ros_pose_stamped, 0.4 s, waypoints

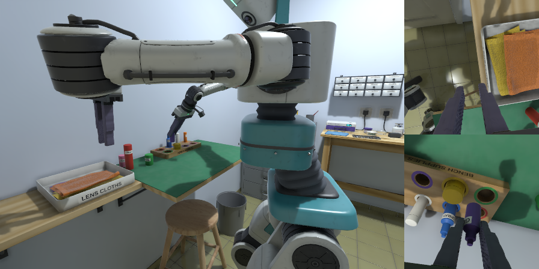R 545 -289 124, 56 -11 -82, 19 98 0, 27. L 514 193 202, 7 -3 -100, 94 -32 7, 25. Base. Camera 71 628 336, 31 -93 -21, -95 -31 -1
right_pose: {position: {x: 0.5450, y: -0.2889, z: 0.1240}, orientation: {x: 0.088, y: 0.950, z: -0.029, w: 0.299}}
right_gripper: {position: 0.0273}
left_pose: {position: {x: 0.5143, y: 0.1930, z: 0.2022}, orientation: {x: 0.813, y: 0.581, z: 0.019, w: 0.029}}
left_gripper: {position: 0.0253}
base: {forward: 0.0000, left: 0.0000, turn_left: 0.000}

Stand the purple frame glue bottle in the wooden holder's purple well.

right_pose: {position: {x: 0.5222, y: -0.3801, z: 0.1171}, orientation: {x: 0.132, y: 0.946, z: -0.040, w: 0.295}}
right_gripper: {position: 0.0242}
left_pose: {position: {x: 0.5142, y: 0.1929, z: 0.2024}, orientation: {x: 0.813, y: 0.581, z: 0.020, w: 0.029}}
